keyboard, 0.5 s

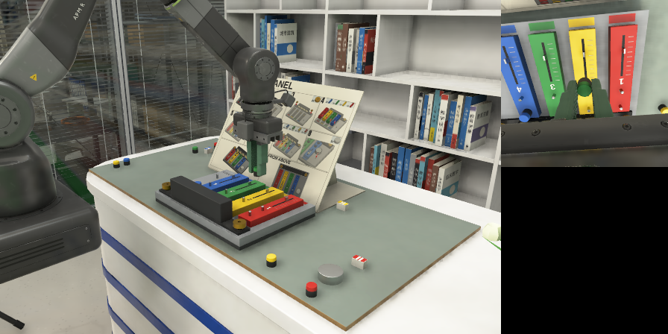R 13 344 936, 0 100 0, 67 0 -75, 17. Base. Camera 465, 0 34 94, 100 1 0

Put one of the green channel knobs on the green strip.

> a27 f1 s2 x17
